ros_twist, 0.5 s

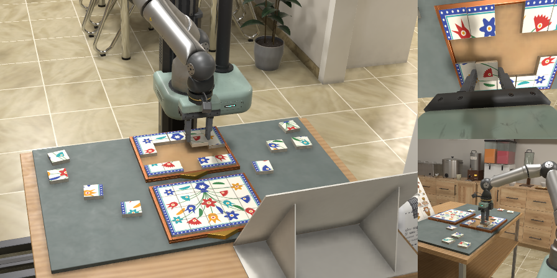R 528 -124 53, 0 0 -100, 0 -100 0, 48. Base. Camera 2057 -615 1069, -80 27 -54, 30 95 5

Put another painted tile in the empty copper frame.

twist: {linear: {x: -0.004, y: 0.003, z: -0.020}, angular: {x: 0.00, y: 0.00, z: 0.00}}
gripper: {position: 0.038}
cmd_vel: {linear: {x: 0.000, y: 0.000}, angular: {z: 0.000}}
